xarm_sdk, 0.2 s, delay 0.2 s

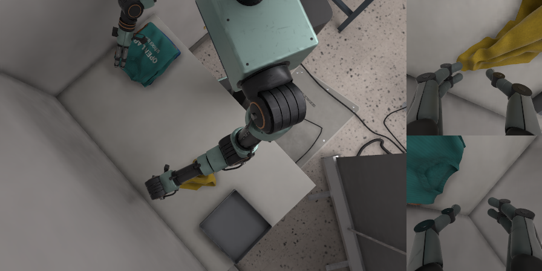R 434 -232 207, 53 37 -76, 23 81 55, 50, tips 0 -34 145, 12 33 147, -12 33 146. L 462 297 57, -1 1 -100, -77 64 1, 42, tips 0 30 146, 12 -29 147, -12 -29 147. Base. Camera 286 284 1322, -4 -10 -99, -93 37 0
right.set_servo_cartesian([434.2, -231.8, 206.9, 144.2, 20.1, 150.5])
right.set_gripper_position(334)
right.move_thumb(0.0, -33.9, 145.5)
right.move_index(11.5, 32.8, 146.6)
right.move_middle(-11.5, 32.7, 146.5)
left.set_servo_cartesian([461.8, 297.0, 57.2, 179.3, -0.1, -129.5])
left.set_gripper_position(283)
left.move_thumb(0.0, 30.2, 145.7)
left.move_index(11.5, -28.9, 146.6)
left.move_middle(-11.5, -28.9, 146.7)
base.move(0.0, 0.0, 0.0)

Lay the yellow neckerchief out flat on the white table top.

right.set_servo_cartesian([434.4, -232.0, 206.8, 144.3, 20.2, 150.5])
right.set_gripper_position(336)
right.move_thumb(0.0, -34.0, 145.4)
right.move_index(11.5, 33.4, 146.5)
right.move_middle(-11.5, 32.8, 146.4)
left.set_servo_cartesian([462.5, 296.1, 31.6, 179.6, 0.1, -129.5])
left.set_gripper_position(280)
left.move_thumb(0.0, 29.9, 145.9)
left.move_index(11.5, -29.3, 146.7)
left.move_middle(-11.5, -28.5, 146.6)
base.move(-0.2, -0.1, 0.0)
